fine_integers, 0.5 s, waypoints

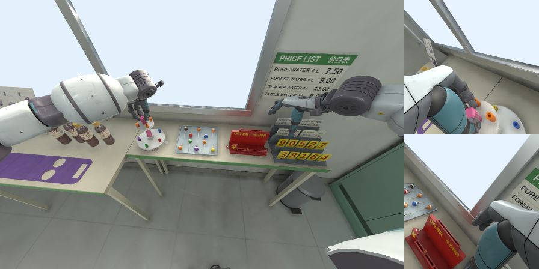R 569 -438 264, 10 2 -99, 98 15 10, 119, tips 21 -14 152, 30 130 154, 6 130 154. L 783 219 202, -1 0 -100, -60 -80 0, 21, tips 22 -36 153, 30 -77 154, 5 -79 154. Base. Camera 174 -13 678, 67 -10 -74, -15 -99 0
56942,-43825,26376,20085,23282,1181,11900,2129,-1362,15190,2993,12963,15359,576,13029,15450,78293,21858,20214,-29815,9890,127,2124,2223,-3618,15301,2977,-7656,15408,529,-7907,15427,0,0,0

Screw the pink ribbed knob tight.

56918,-43770,26456,20077,23274,1178,11900,2124,-1353,15192,2996,12954,15362,572,13022,15453,77828,21772,20245,-20913,23515,-12,624,2157,-4199,15204,2964,-7289,15306,637,-7638,15362,4,-1,-1
